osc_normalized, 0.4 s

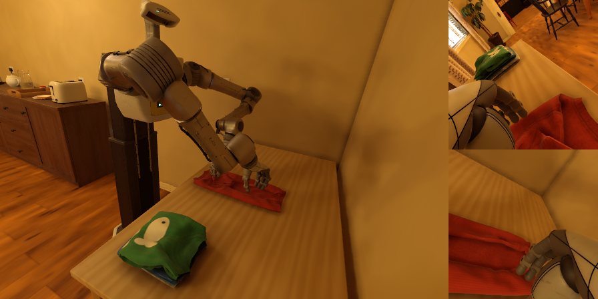R 608 -79 868, -1 5 -100, 44 90 4, 41, tips 14 23 134, 25 79 135, 7 79 135, -11 80 131. L 401 27 829, 0 -3 -100, 0 100 -3, 76, tips 11 -4 134, 25 -95 135, 7 -97 135, -11 -97 131. Base. Camera 777 -768 1313, -37 84 -39, 90 43 8

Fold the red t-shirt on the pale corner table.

[-0.349, -0.030, -0.011, -0.060, 0.049, -0.030, 0.22, 0.000, 0.000, 0.000, 0.000, 0.000, 0.000, 0.000, 0.000, 0.000, 0.000, 0.000, 0.000, -0.046, 0.192, 0.000, 0.034, 0.074, 0.251, -0.22, 0.007, -0.036, 0.001, 0.001, 0.039, -0.001, 0.000, 0.036, 0.000, 0.000, 0.036, 0.000, 0.000, 0.000, 0.000]
